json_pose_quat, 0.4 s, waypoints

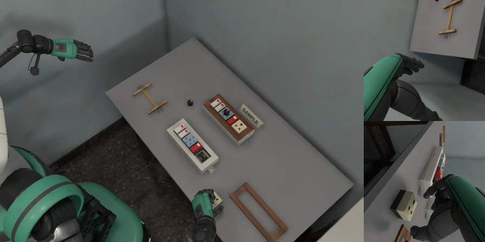R 396 -499 58, 71 -19 -68, 26 97 0, 39, tips 15 10 125, 15 84 126, 6 44 74, -10 40 66, -21 39 59. L 517 264 182, 34 25 -91, -59 81 0, 96, tips 15 12 123, 21 -106 124, 4 -106 125, -13 -107 122, -28 -104 102. Base. Camera 144 -610 1169, 35 31 -88, 60 -80 -5
{"right": {"position": [0.396, -0.499, 0.058], "rotation": [0.396, 0.121, 0.909, -0.052], "gripper": 0.039, "thumb": [0.015, 0.010, 0.125], "index": [0.015, 0.084, 0.126], "middle": [0.006, 0.044, 0.074], "ring": [-0.010, 0.040, 0.066], "little": [-0.021, 0.039, 0.059]}, "left": {"position": [0.517, 0.264, 0.182], "rotation": [0.205, -0.304, 0.928, 0.065], "gripper": 0.096, "thumb": [0.015, 0.012, 0.123], "index": [0.021, -0.106, 0.124], "middle": [0.004, -0.106, 0.125], "ring": [-0.013, -0.107, 0.122], "little": [-0.028, -0.104, 0.102]}, "base": [0.000, 0.000, 0.000]}

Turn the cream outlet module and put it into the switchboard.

{"right": {"position": [0.399, -0.496, 0.025], "rotation": [0.396, 0.117, 0.910, -0.050], "gripper": 0.040, "index": [0.016, 0.084, 0.126]}, "left": {"position": [0.517, 0.264, 0.181]}}
